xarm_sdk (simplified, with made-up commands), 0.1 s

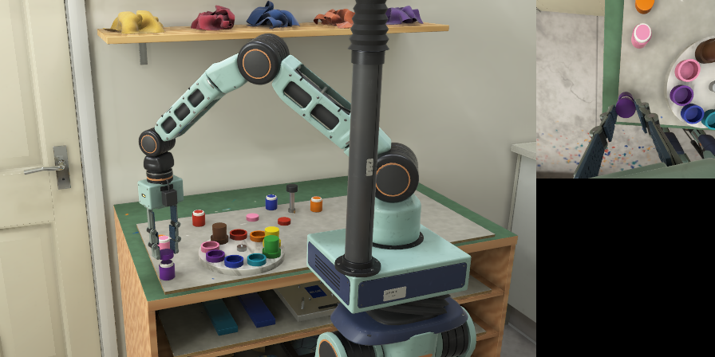R 385 429 954, 0 -1 -100, 33 -94 1, 40. Base. Camera -1021 667 1607, 89 -33 -32, -35 -94 0
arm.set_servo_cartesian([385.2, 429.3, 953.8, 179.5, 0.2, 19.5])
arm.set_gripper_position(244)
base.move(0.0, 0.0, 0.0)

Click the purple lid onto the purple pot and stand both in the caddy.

arm.set_servo_cartesian([385.3, 428.7, 951.3, 179.5, 0.3, 19.5])
arm.set_gripper_position(159)
base.move(0.0, -0.3, 0.0)
